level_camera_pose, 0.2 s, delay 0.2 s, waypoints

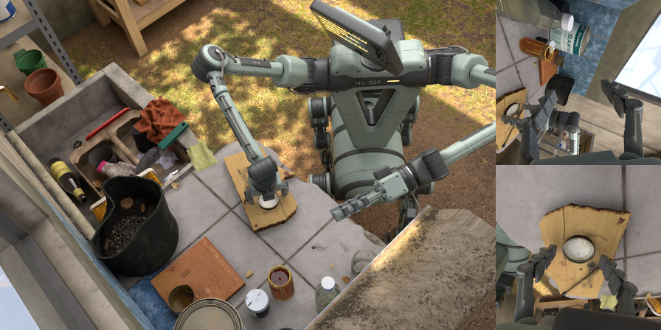R -122 1258 741, -5 97 25, -98 0 -20, 85. L 62 1034 549, -92 21 -33, 0 -85 -53, 88. Camera 1303, -12 82 56, 99 14 0
R470814435495597525402500480085 L515759387408521467500415447088

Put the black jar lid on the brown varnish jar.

R469816435495597525402501480085
